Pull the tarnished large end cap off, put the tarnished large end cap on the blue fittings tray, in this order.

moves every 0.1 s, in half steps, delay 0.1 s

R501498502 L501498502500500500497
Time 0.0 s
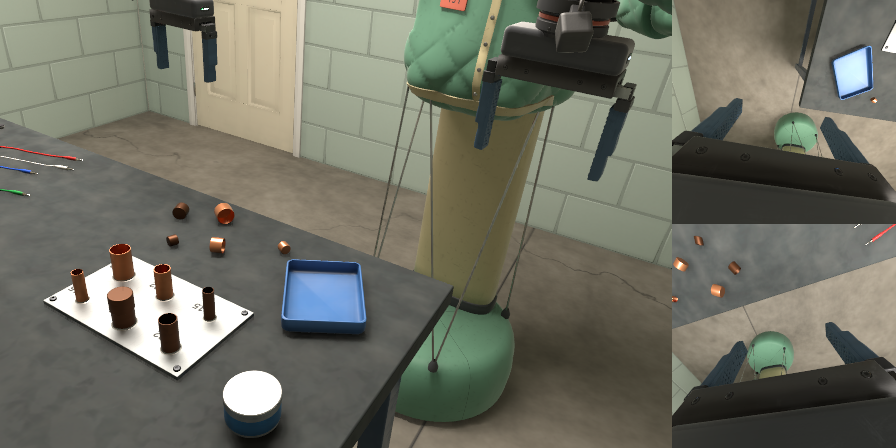C530 R433565493500600500417500556110e399526614 L553552384500600500417500556110e674524412

L489502502
L469506501500500500492
L444514501
L423520503500500500493
L409526503
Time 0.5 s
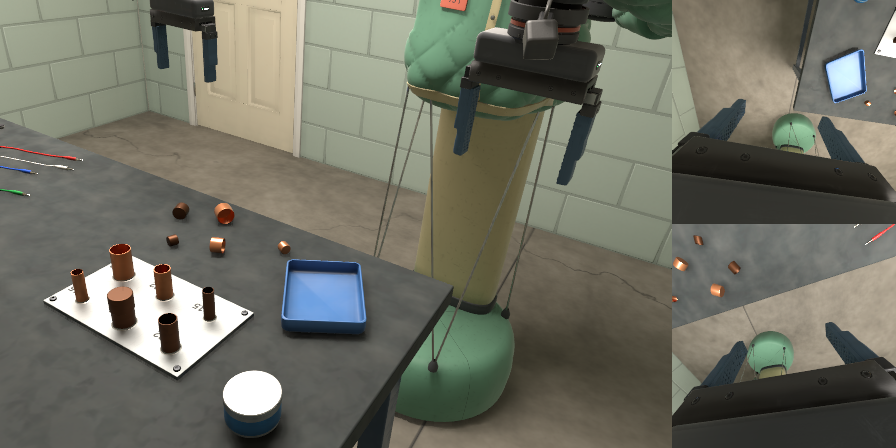C530 R433565494500600500417500556110e399526614 L544554384500600500417500556095e667525410

L405526503498500500494
L403526502e396514488
L403524502500500502494e399508491
L403526502
R504496501 L405528501500500502494
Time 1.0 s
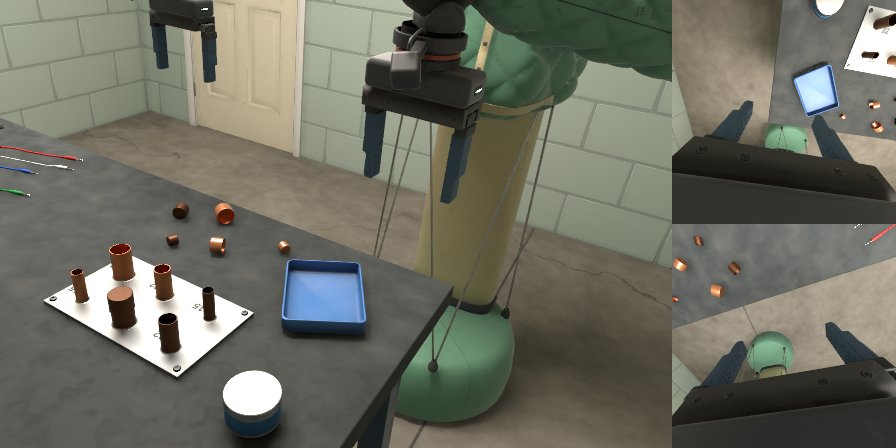C530 R433565494500600500417500556110e399527614 L515563384501600501417500556083e638528407

L403524500
L403528500498500501494
L403528502
L403526502500500500494e389506517
L405526501
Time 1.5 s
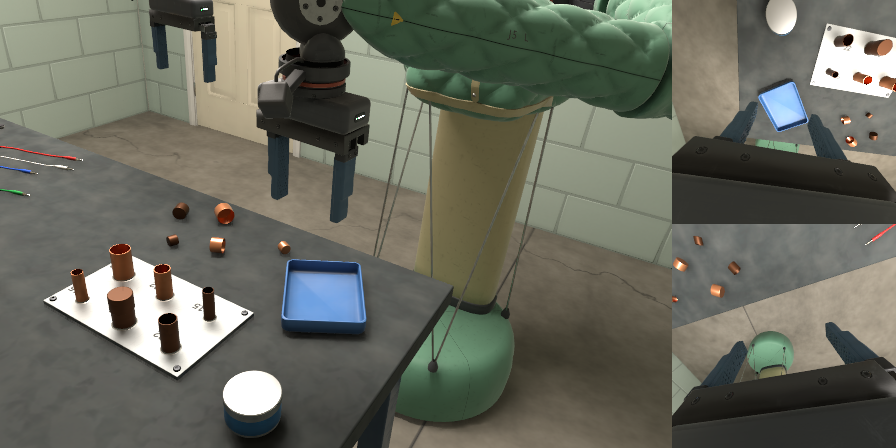C530 R433565493500600500417500556110e399526614 L488572384501600501417500556065e612531409

L404524498498500501494
L403528500
L403528500498500501497
L403528500
L405528501e375500553
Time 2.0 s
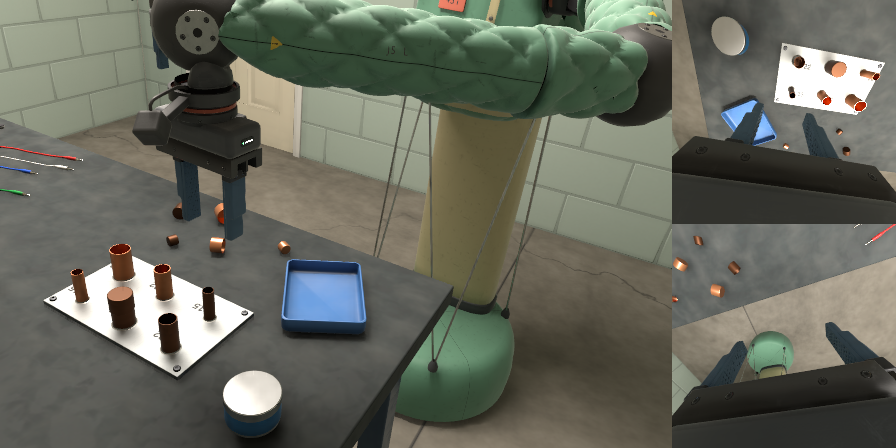C530 R433565493500600500417500556110e399526614 L464579384501600500417500556056e590532414

L405534501
L412538500
L424550501
L447554500
R504496501 L467550499
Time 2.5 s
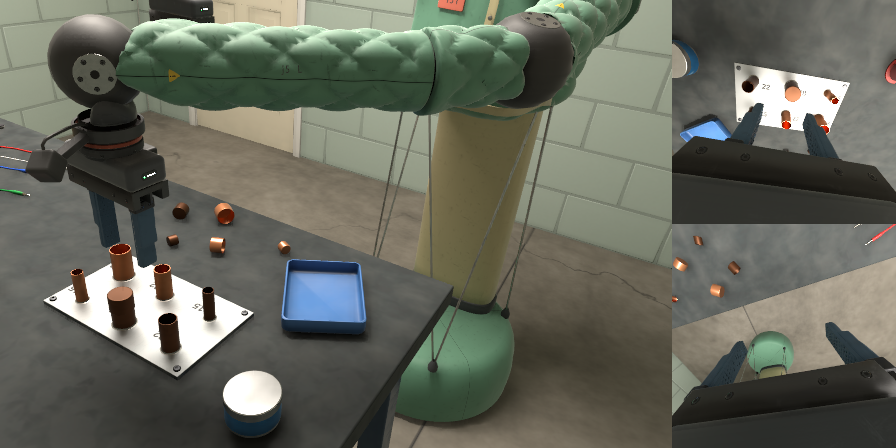C530 R433565494500600500417500556110e399526614 L440590384501600500417500556056e561533428

L488536499
L500524500
hold
hold
hold
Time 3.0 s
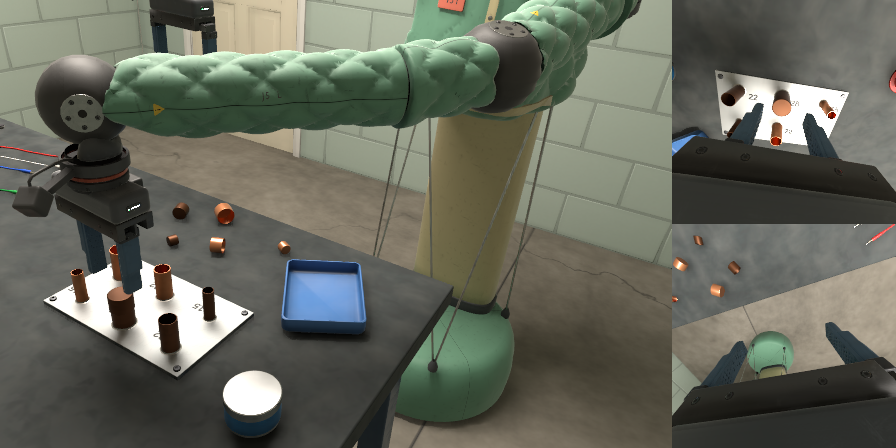C530 R433565494500600500417500556110e399526614 L437598383500600500417500556056e554537434

L503498503
L506512501
L510526500
L510532500
L506530501500500500490
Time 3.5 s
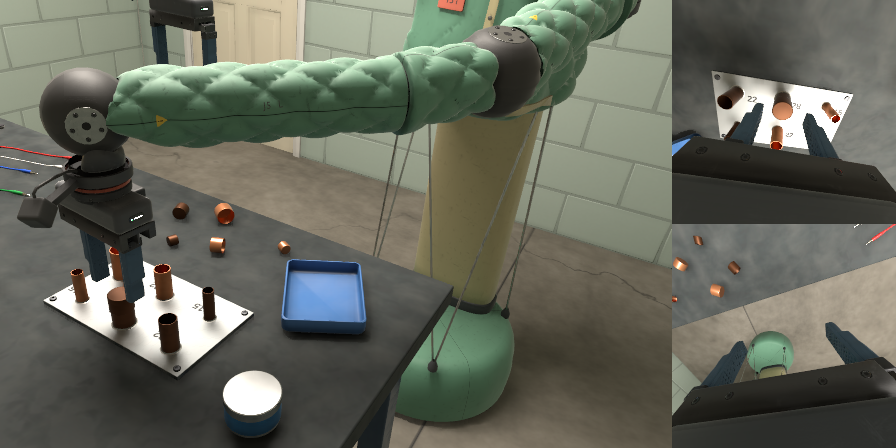C530 R433565494500600500417500556110e399526614 L437602383500600500417501556056e555539434

L503524503
L505516503e465504529
hold
L504496501
hold
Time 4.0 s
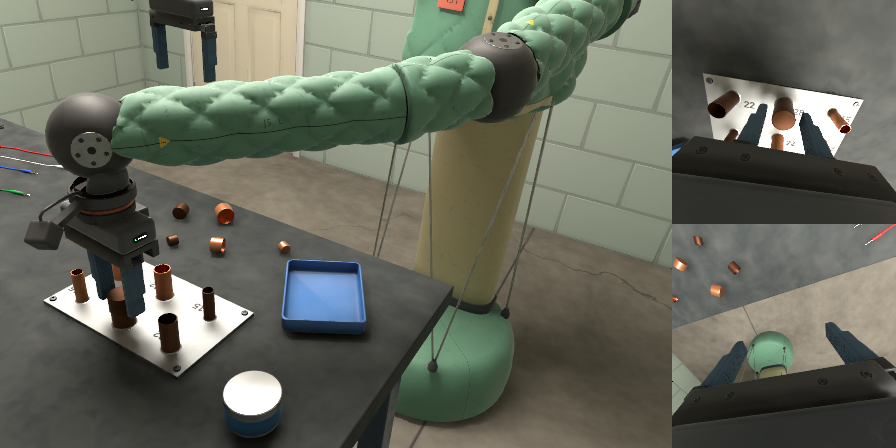C530 R433565494500600500417500556110e399526614 L437608383501600500417501556046e554541435

L503498503501500502460
L505496503500500502460
L503496503500500500471
hold
hold
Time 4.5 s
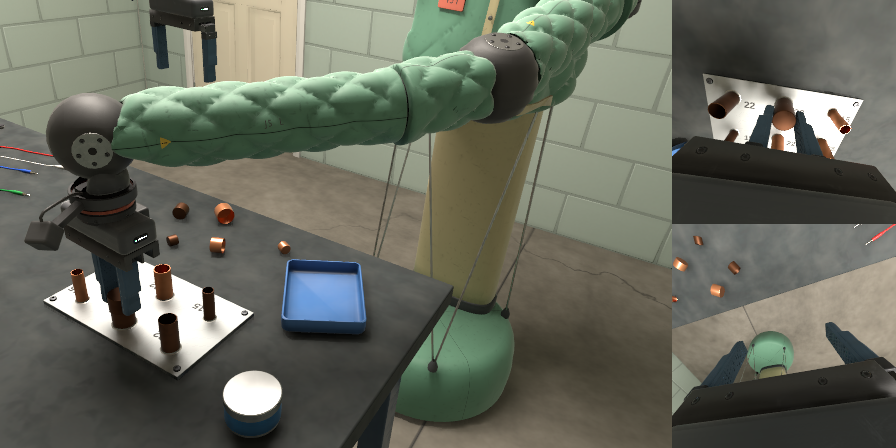C530 R433565494500600500417500556110e399526614 L437608383501600500417501556029e554541435

hold
L503490503
L503484503
L503476503
L503468503
L503462503
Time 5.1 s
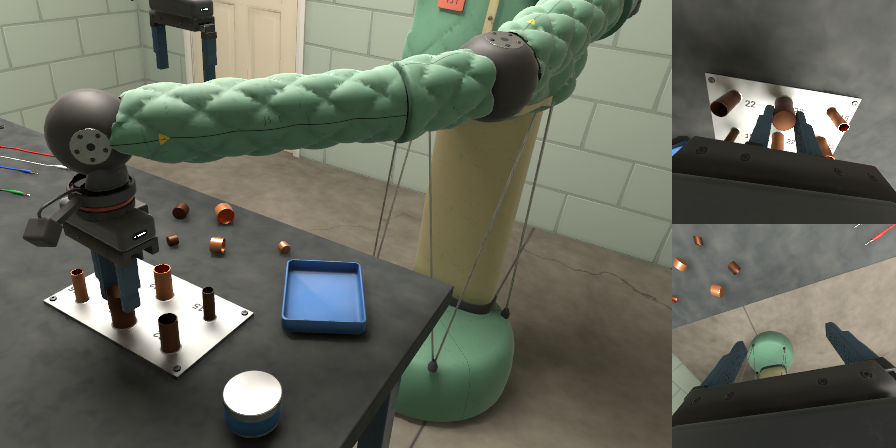C530 R433565493500600500417500556110e399526614 L437606383501600500417501556029e554540434

L503462503
L503462503
L503466503
L504476501
hold
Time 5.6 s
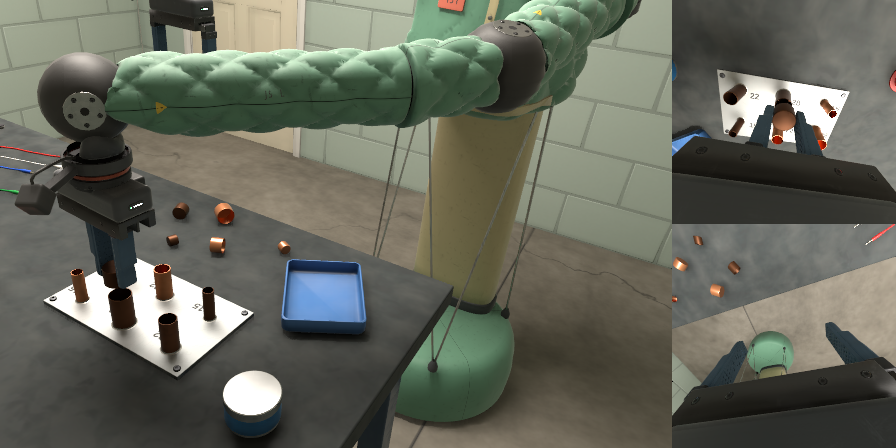C530 R433565494500600500417500556110e399526614 L437596383500600500417500556029e555536433

hold
hold
L524496510
L549496518e541512475
L577496522
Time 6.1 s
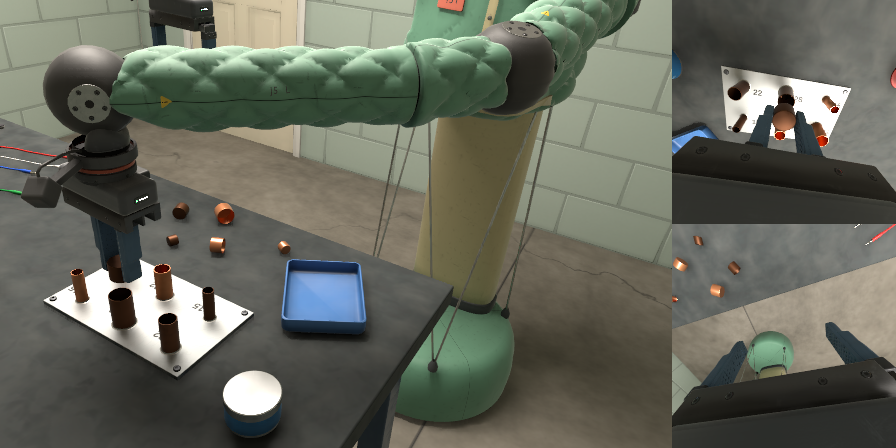C530 R433565494500600500417500556110e399526613 L442596385501600499417501556029e563537428

L592494528
L603496532
L605496535e597522463
L609498536e598518467
L607496535e595514473
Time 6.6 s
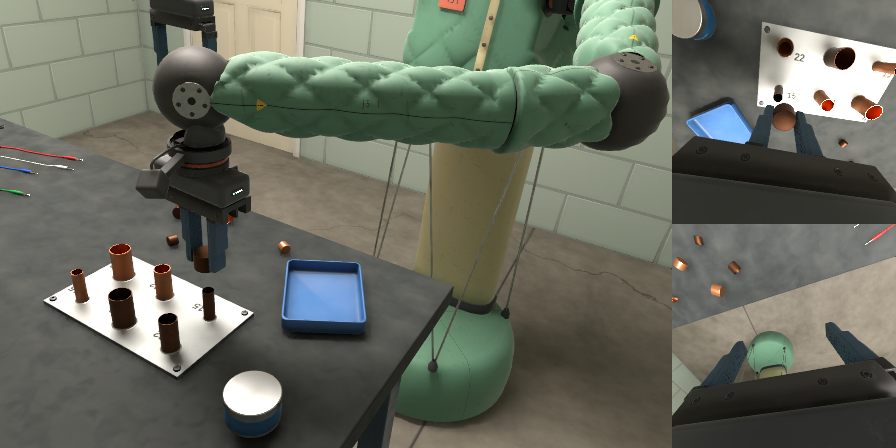C530 R433565494500600500417500556110e399526614 L468596394500600499417500556029e594542415

R502498500 L607498533
L609502534
L603518532
L594538530
L567556522e551530502
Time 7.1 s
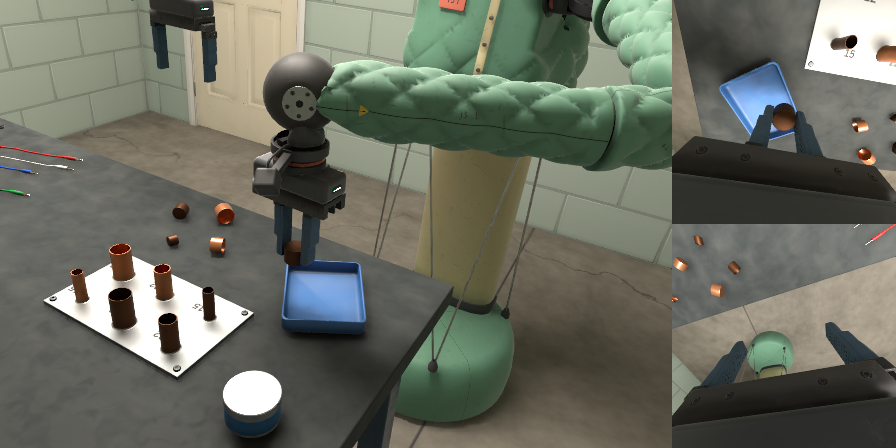C530 R433565494500600500417500556110e399526614 L492599401500600499417500556029e617545410

L539564511
L517556506
L507542504
L504524501
L504516501
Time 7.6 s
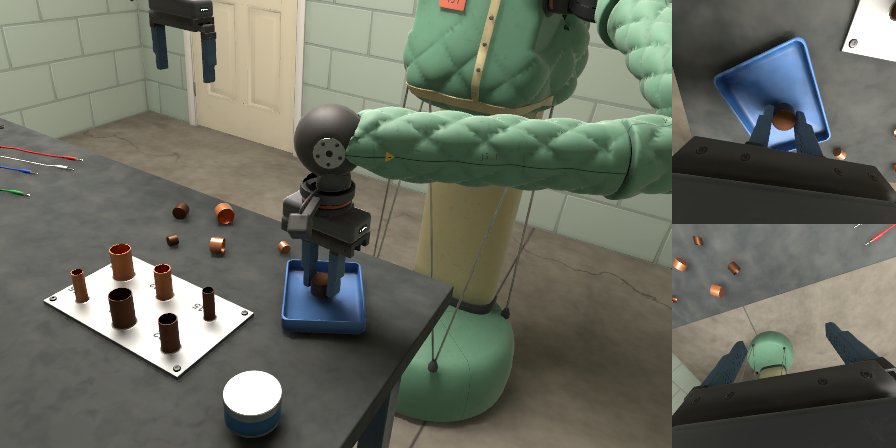C530 R433565493500600500417500556110e399526614 L499613404501600500417500556029e626552411

hold
hold
hold
L502502500500500500523
hold
hold
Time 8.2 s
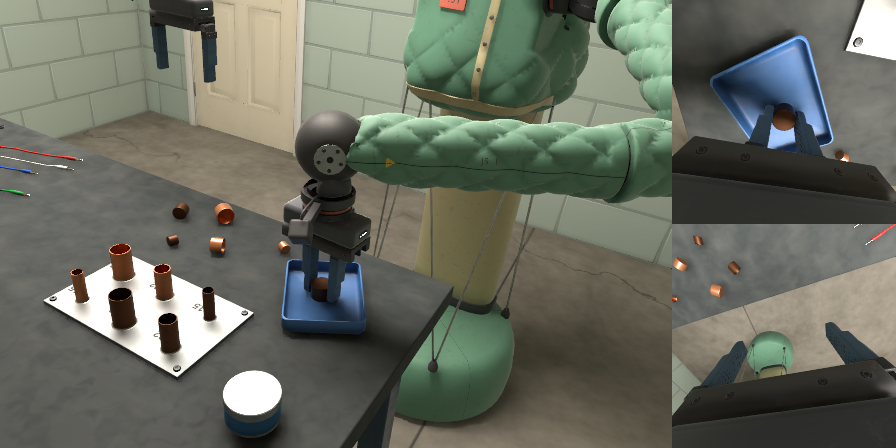C530 R433565494500600500417500556110e399526614 L499614404500600500417500556029e626553411

hold
hold
L504494501
L504492501
L502476500
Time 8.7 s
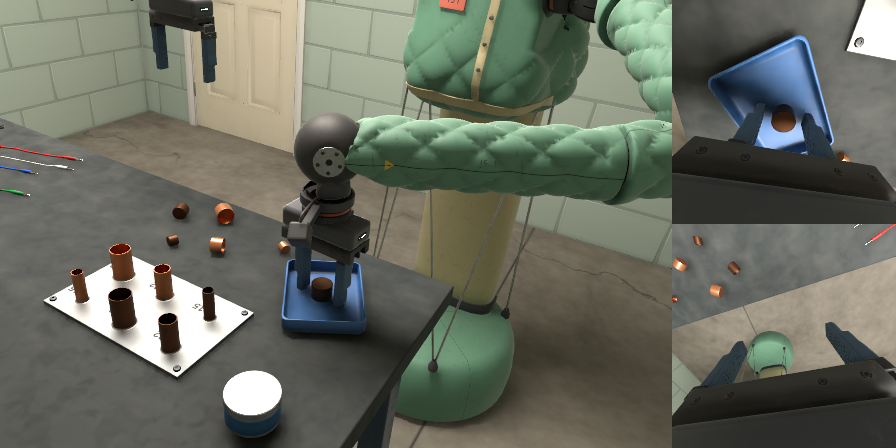C530 R433565494500600500417500556110e399526614 L499615404500600500417500556052e626553411

L502456500
L502432500e489472493
L502416500e490462491
L502412500
L504424501
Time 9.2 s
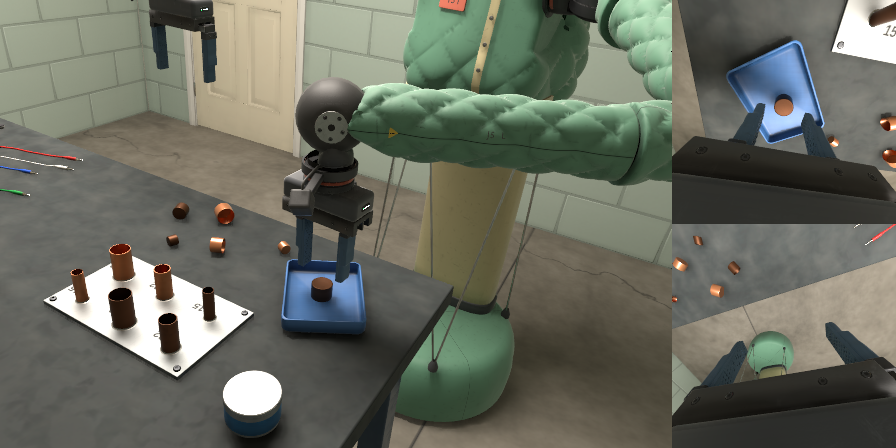C530 R433565494500600500417500556110e399526614 L499602404500600500417500556052e626547410

L504456501
hold
hold
hold
hold
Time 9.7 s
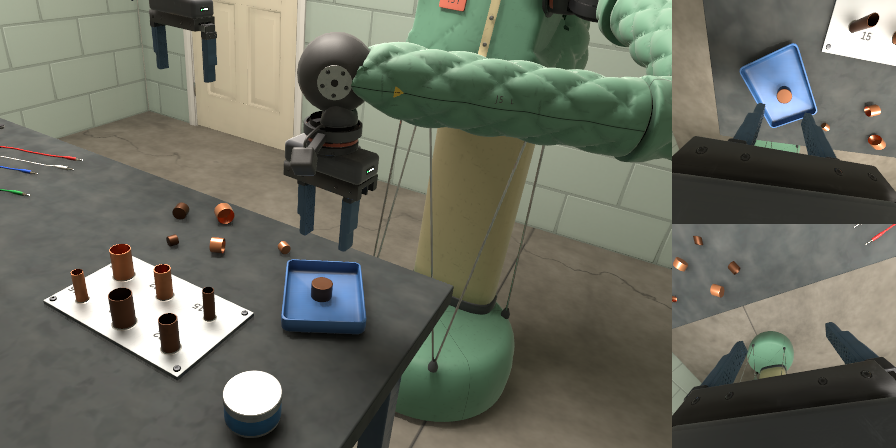C530 R433565494500600500417500556110e399526614 L499592403500600500417500556052e626543409

hold
L503496503
L505494503
hold
hold
hold
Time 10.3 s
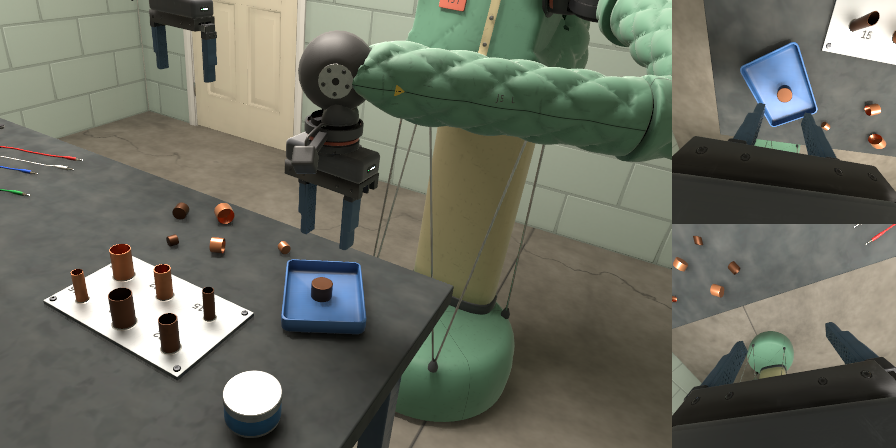C530 R433565494500600500417500556110e399526614 L500592404500600500417500556052e626543409

hold
hold
hold
hold
hold
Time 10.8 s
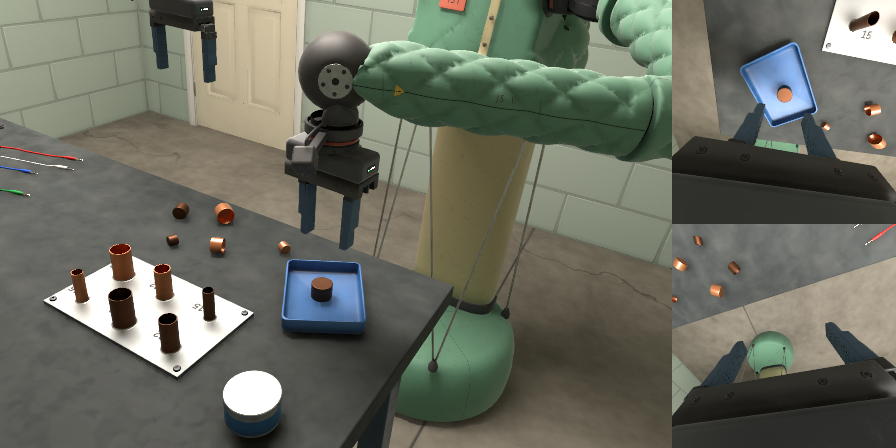C530 R433565494500600500417500556110e399526614 L500592404500600500417500556052e626543409

hold
hold
hold
hold
hold
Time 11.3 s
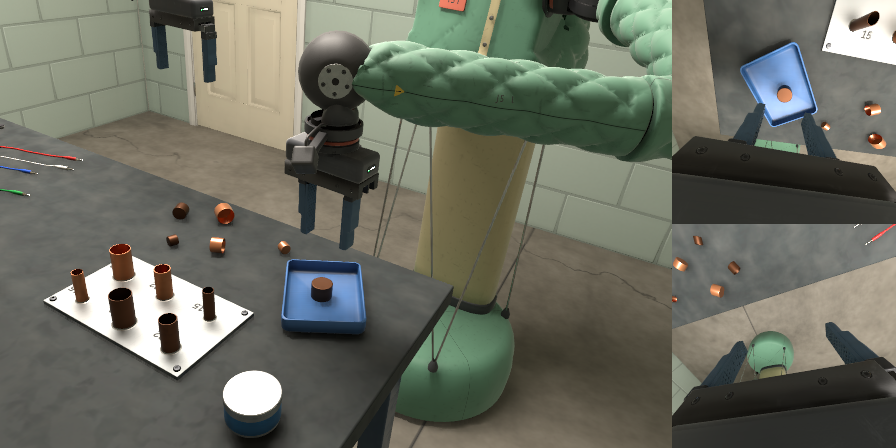C530 R433565494500600500417500556110e399526614 L500592404500600500417500556052e626543409

done
